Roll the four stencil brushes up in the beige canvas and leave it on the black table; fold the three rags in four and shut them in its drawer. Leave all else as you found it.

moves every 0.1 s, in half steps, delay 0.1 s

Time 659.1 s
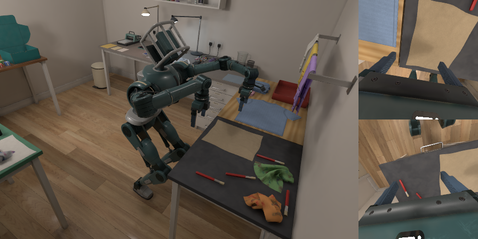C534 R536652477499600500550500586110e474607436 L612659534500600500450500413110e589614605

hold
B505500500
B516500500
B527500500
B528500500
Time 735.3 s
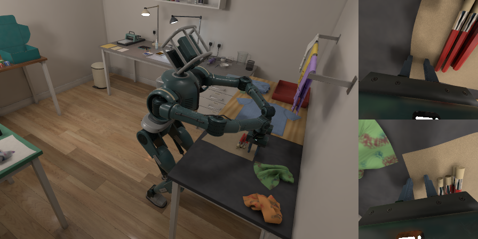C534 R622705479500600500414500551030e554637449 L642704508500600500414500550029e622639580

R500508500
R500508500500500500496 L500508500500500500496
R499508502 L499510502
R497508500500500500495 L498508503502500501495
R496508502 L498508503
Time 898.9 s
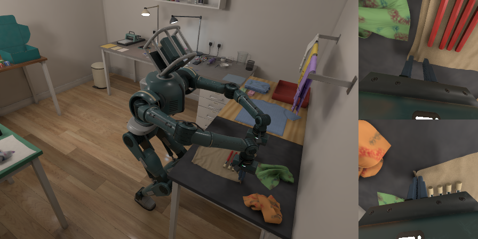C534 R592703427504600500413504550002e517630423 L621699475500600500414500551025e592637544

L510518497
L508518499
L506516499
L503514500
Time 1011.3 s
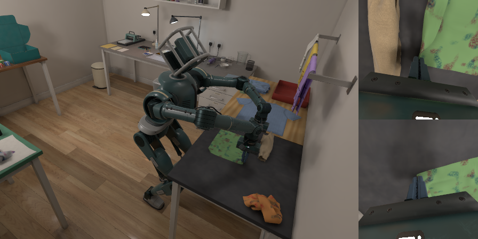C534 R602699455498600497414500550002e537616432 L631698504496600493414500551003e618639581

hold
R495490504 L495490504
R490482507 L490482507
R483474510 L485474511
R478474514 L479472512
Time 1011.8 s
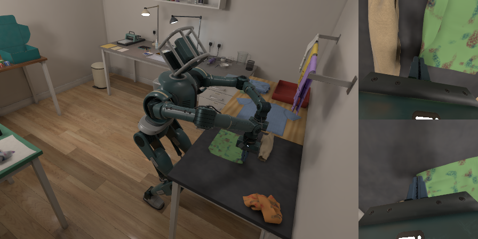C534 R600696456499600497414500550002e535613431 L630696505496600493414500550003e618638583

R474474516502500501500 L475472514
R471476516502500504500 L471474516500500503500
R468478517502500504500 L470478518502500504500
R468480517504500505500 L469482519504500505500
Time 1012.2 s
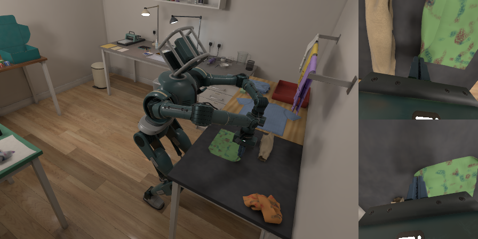C534 R593690460497600498414499550002e531609430 L623689509494600493414499551003e618635587

R467482518504502505500 L466484520504500505500e498488516
R466488520503500507500 L466486520503500507500e498490516
R464492519503500507500 L466492520503500507500e498496516
R464498519504500508500 L465498522504500508500e498496513
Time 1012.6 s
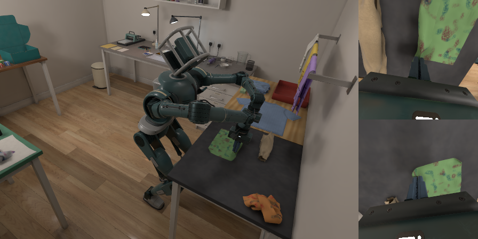C534 R586687464493600500414494551002e528606428 L616686513490599495414494550003e617634590

R463502520504500508500 L465502522505500506500e498498513
R465506522504500508500e492494497 L464506523505500506500
R465508522504500508500 L464508523506500509500
R465512522506500509500 L465510522506500509500
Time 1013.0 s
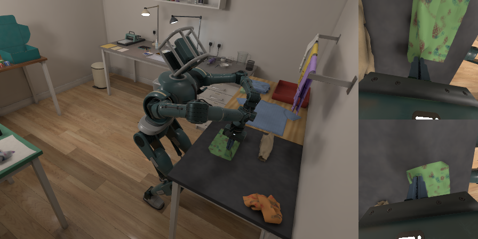C534 R578688468487599503414487550002e527605428 L608687518485599499414487550003e617634593

R466516520505500506500 L466514520504500508500
R467516518504500505500 L467516518
R468520517 L470520518502500504500
R472524515 L473522517
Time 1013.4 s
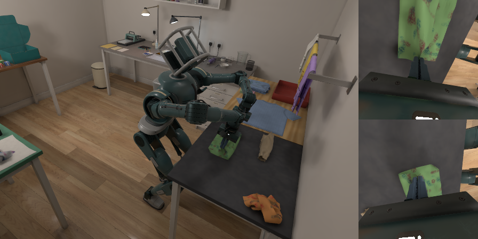C534 R571692473483598506415483550002e526606426 L601691522481598501415483550003e617636596

R478524514 L477524515
R481522513 L480524510
R486518509 L487520508
R491514506 L491514506
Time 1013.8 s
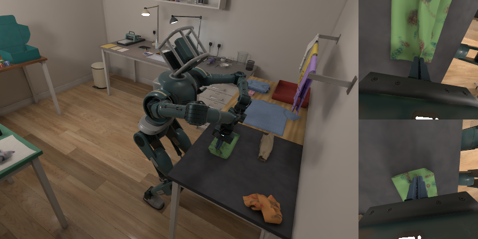C534 R567696475483598506415483550002e526608426 L596695524480598501415482550003e616638598

R495508504 L495506504
hold
hold
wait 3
R497502500500500497500 L499502502498500496500
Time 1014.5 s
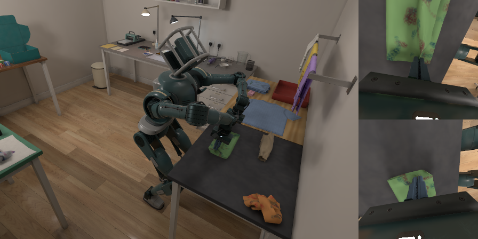C534 R566697476483598506415483550002e527608426 L596697525480598501415482550003e616639598

R496506502496500495500 L496506502496500495500
R496508502495500494500 L495508504495500494500
R493510503496500492500 L495512504496500492500
R493512503496502492500 L495512504496500492500
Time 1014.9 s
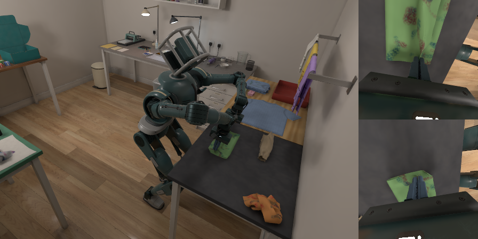C534 R565699476488599503414488550002e526607427 L595698526485599498414488550003e616639600

R495514504496500492500e503488510 L495512504494500491500
R495514506496500492500e509464531 L495512504494500491500
R495512504496500492500e511442553 L495512504496500492500
R496510502496500492500e513438564 L495512504496500492500
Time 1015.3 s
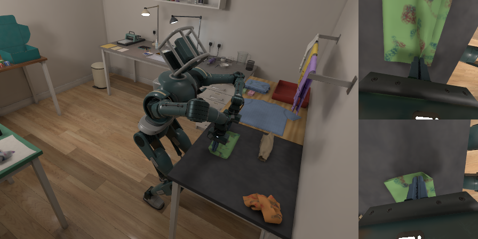C534 R563702477494600500414495550002e528599433 L594701526492600495414496550003e615640602

R497510500496500492500e513446564 L496512502496500495500
R497508500496500495500e511460553 L497508500498500496500
R500506500e508476537 L499506502498500496500
R500504500498500499500e504490518 L500504500
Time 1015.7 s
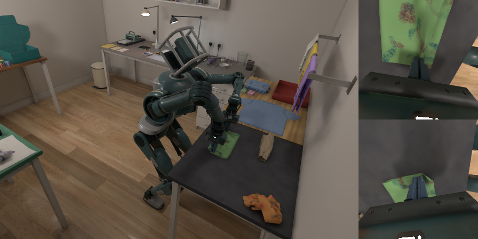C534 R563704477498600497414500551002e530590444 L593703527496600492414500551003e615641603

Re501496506
hold
hold
hold
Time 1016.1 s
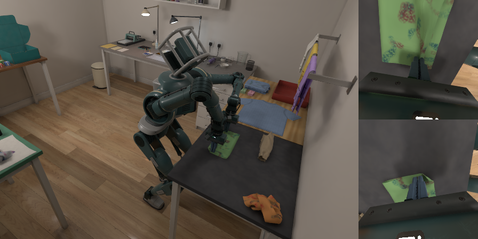C534 R563704477498600497414500551002e530590445 L593703527496600492414500550003e615641603

hold
R500502500500500500510 L500502500500500500507
R499502502500500500507 L499502502
R496502502500500500510 L496500502500500500510
R495500504 L496500502
R495500504500500500507 L496500502500500500505
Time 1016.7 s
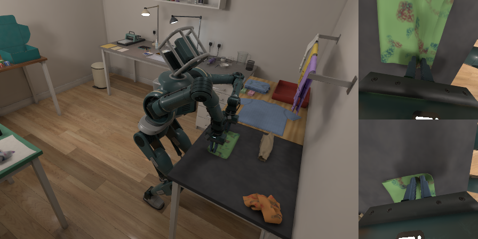C534 R562704477498600497414500551012e531589446 L592703527496600492414500550013e615641603

R495500504 L495500504
R496502502500500500505 L495502504500500500505
R496502502 L495502504
R495502504500500500505 L495502504500500500506
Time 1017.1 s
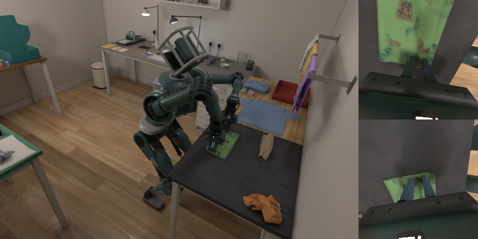C534 R561704478498600497414500551024e531589447 L591703528496600492414500550023e615641604

R493502503 L496502502
R493502503500500500505 L496502502500500500505
R495502504 L493502503
R495502504 L493502503
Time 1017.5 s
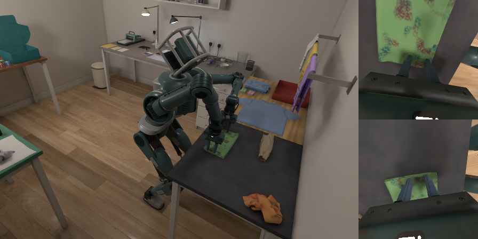C534 R560704479499600497414500551034e531587450 L590704528496600492414501550034e615641604

L496502502
R497502500 L496502502
hold
hold
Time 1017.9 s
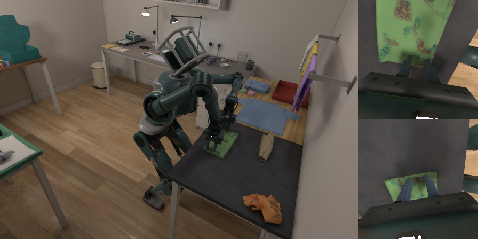C534 R560704479498600497414500551034e531586451 L590704529496600492414501550034e615641604

hold
R500486500500500500503e489488505 L500486500500500500503
R500470500500498500506e478482496 L500470500500498500506
R502466501503488500500e476488482 L498468499500488500500
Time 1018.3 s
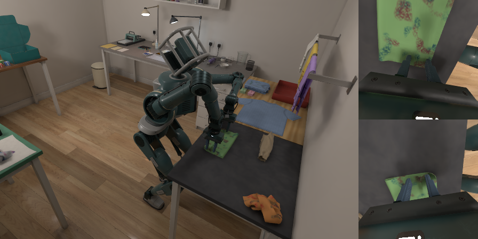C534 R560700479499600497413500549040e528584451 L589699529496600492413501549040e615640604

R504474501503476500500e480498473 L497474498500478500500
R512484501503470500500e488508472 L494482495500470500500
R517490500503468500500e493514473 L490488493500466500500
R524492500506466499500e499518474 L485490489500466500500
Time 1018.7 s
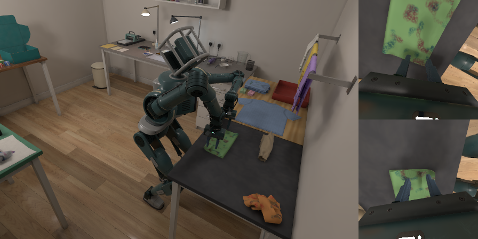C534 R562697479499600499405500531040e525585445 L588696528498600492405501531040e615638603

R528492503506466499500e502520477 L481492489500466500500
R529494504504466498500e506522477 L479494488500466500500
R530496502503466500500e508524481 L481496486500466500500
R532496503503466500500 L479496485500466500500
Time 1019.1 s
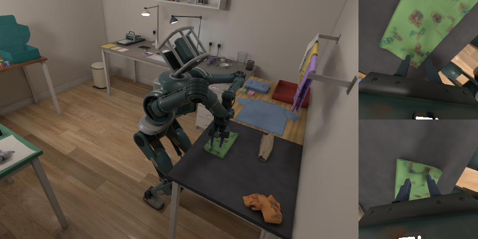C534 R568695480500600503400500506040e526590440 L584695525500600491400501505040e617637597

R533496506504466498500 L479498485500466500500
R531498508504466498500 L480498483500466500500
R529500508504466498500 L482500484500466500500
R527500510503466500500 L483500486498466499500
